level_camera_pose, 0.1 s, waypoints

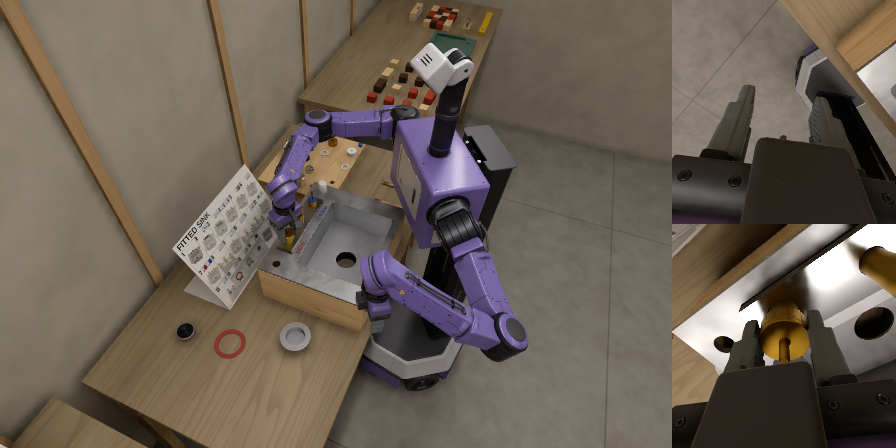R -155 1101 908, 0 100 0, 73 0 68, 41. L 94 996 547, 0 100 0, -20 0 98, 51. Base. Camera 1323, 0 76 65, 100 0 0
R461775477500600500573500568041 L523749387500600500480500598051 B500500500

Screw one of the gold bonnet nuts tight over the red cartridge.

R461777477500600500581500559031 L524749387500600500480500598051
